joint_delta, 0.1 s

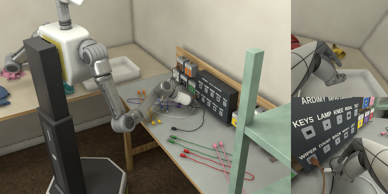R joints -1 25 -11 106 -20 -70 114, 582 -438 850, 63 12 -77, 18 -98 0, 12, tips 15 31 134, 17 71 135, 7 47 80, -11 43 71. L joints -39 46 -13 140 -37 -57 151, 381 419 981, 83 -22 -50, -26 -97 0, 12, tips 15 -30 134, 17 -71 136, 7 -47 80, -11 -44 71. Torso joints 790. Base. Camera -676 -1547 1916, 54 67 -52, 76 -65 -4

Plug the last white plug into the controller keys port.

R525529487454554575470501t500500500i500500500m500500500r500500500 L499500500500499501500500t500500500i500500500m500500500r500500500 B500500500
